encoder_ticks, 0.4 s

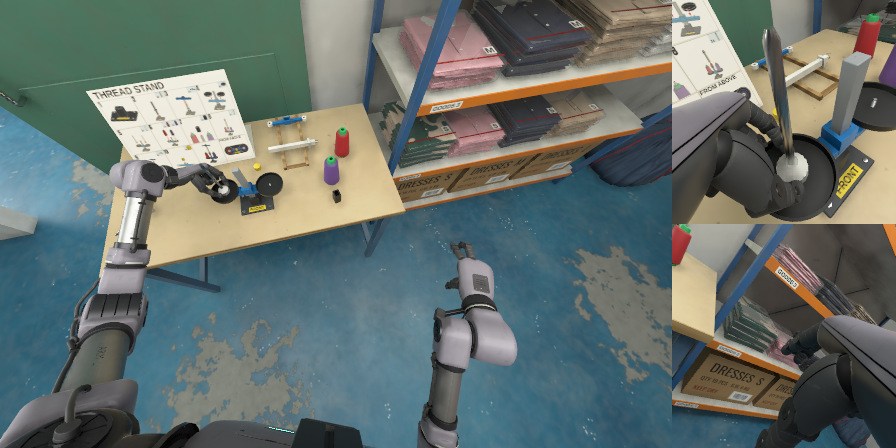R joints -22 1 137 -5 -53 4, 408 -290 119, 42 -6 -90, 90 -5 43, 96, tips 15 -12 123, 26 105 124, 5 106 125, -11 40 66, -27 38 59. L joints 20 42 85 68 -73 5, 550 444 108, -8 -47 -88, -100 3 7, 14, tips 16 -27 124, 22 -67 125, 5 -44 63, -12 -42 57, -27 -39 52. Torso joints 369. Base. Head 9 67. Camera 218 9 739, 39 6 -92, 16 -99 0
1798,2061,3607,1987,1444,2097,96,15,-12,123,26,105,124,5,106,125,-11,40,66,-27,38,59,2276,2532,3011,2820,1213,2100,14,16,-27,124,22,-67,125,5,-44,63,-12,-42,57,-27,-39,52,369,0,0,2048,2152,2806

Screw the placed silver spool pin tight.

1797,2060,3608,1987,1443,2096,96,15,-12,124,26,106,125,5,106,125,-12,40,65,-27,38,59,2533,2447,2672,2826,948,1638,0,16,-36,122,21,-58,123,5,-44,63,-12,-42,56,-27,-40,51,369,0,0,2048,2152,2806
